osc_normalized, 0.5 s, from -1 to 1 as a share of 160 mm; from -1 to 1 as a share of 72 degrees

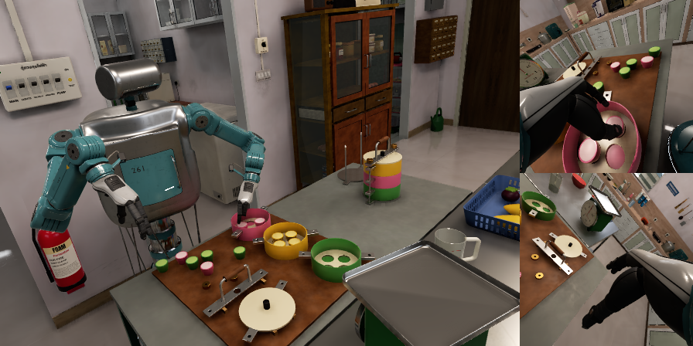R 561 -141 302, 0 0 -100, 94 35 0, 96, tips 15 -12 123, 21 106 124, 4 106 125. L 344 240 83, -16 -28 -95, -86 51 0, 29, tips 15 -16 124, 15 -77 125, 7 -44 64. Base. Camera 1383 -194 714, -82 43 -38, 50 86 -11

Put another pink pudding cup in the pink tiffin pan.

[0.000, 0.000, 0.000, 0.000, 0.000, 0.000, -1.00, 0.000, 0.000, 0.000, 0.000, 0.000, 0.000, 0.000, 0.000, 0.000, 0.083, -0.724, 0.178, 0.085, -0.082, -0.183, 0.29, 0.000, 0.000, 0.000, 0.000, 0.000, 0.000, 0.000, 0.003, 0.040, 0.000, 0.000, 0.000]
